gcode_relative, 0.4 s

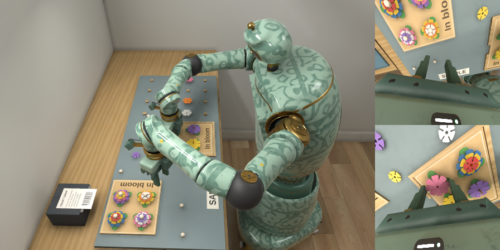R 519 67 55, -2 -1 -100, -35 -94 1, 57. L 532 319 140, -3 -1 -100, -48 -88 3, 39. Base. Camera 407 907 924, 4 -73 -68, -100 -4 -2

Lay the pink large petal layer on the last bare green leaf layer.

T1 G91 G1 X-1.0 Y0.3 Z-16.3 A0.0 B0.0 C0.0 S53.0
